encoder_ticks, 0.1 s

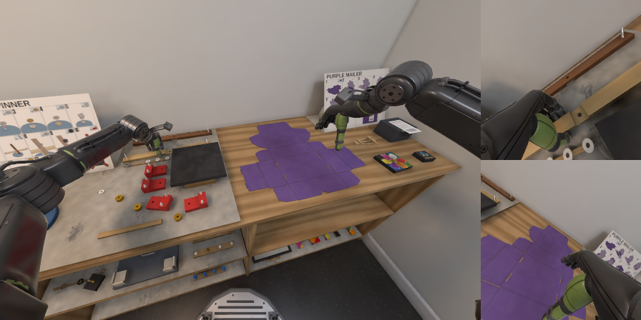R joints 99 61 -82 100 78 -73 32, 539 -287 207, 0 0 -100, 99 15 0, 96, tips 15 -12 123, 21 106 124, 4 106 125, -13 107 122, -28 104 102. L joints 79 43 -84 60 59 -56 43, 672 371 27, 0 0 -100, -95 -30 0, 26, tips 15 -23 125, 21 -64 126, 4 -65 126, -13 -64 122, -27 -61 110. Torso joints 379. Base. Head 0 44. Camera 106 0 512, 72 0 -69, 0 -100 0
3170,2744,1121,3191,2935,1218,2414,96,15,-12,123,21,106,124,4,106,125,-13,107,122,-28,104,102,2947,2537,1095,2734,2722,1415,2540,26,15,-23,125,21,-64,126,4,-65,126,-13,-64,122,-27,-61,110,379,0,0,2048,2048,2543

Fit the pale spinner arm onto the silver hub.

3170,2744,1120,3191,2935,1218,2414,96,15,-12,123,21,106,124,4,106,125,-13,107,122,-28,104,102,2946,2537,1095,2734,2722,1416,2541,10,17,-50,117,20,-50,122,4,-60,124,-12,-61,121,-27,-60,109,379,0,0,2048,2048,2543
